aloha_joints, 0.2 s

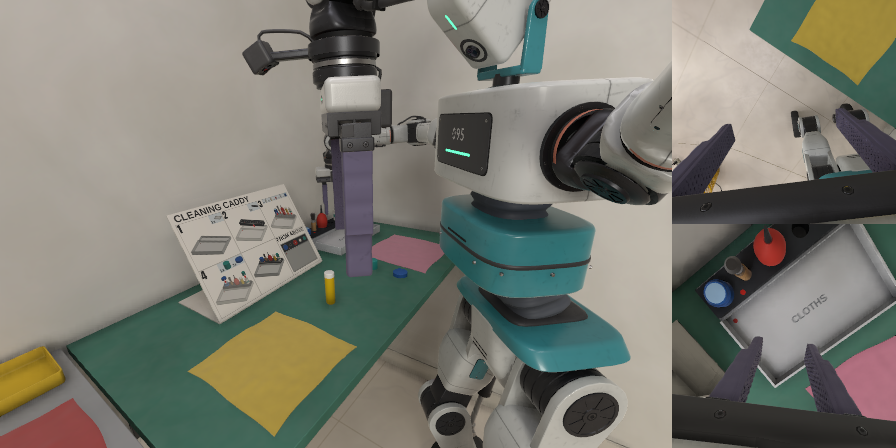R joints 102 96 -105 95 -97 86 -95, 340 -597 143, 1 -9 -100, -100 -8 0, 53. L joints 130 53 -104 113 -61 98 -121, 374 231 346, 0 0 -100, 0 -100 0, 128. Torso joints 380. Base. Camera 412 580 480, -6 -95 -32, -100 8 -5
[2.269, 0.920, -1.808, 1.969, -1.062, 1.714, -2.106, 1.00, 1.788, 1.676, -1.840, 1.662, -1.687, 1.509, -1.653, 0.42, 0.380, 0.000, 0.000, 0.000]

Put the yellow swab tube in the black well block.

[2.269, 0.921, -1.808, 1.969, -1.062, 1.713, -2.106, 1.00, 1.760, 1.652, -1.825, 1.738, -1.574, 1.507, -1.489, 0.42, 0.380, 0.000, 0.000, 0.000]
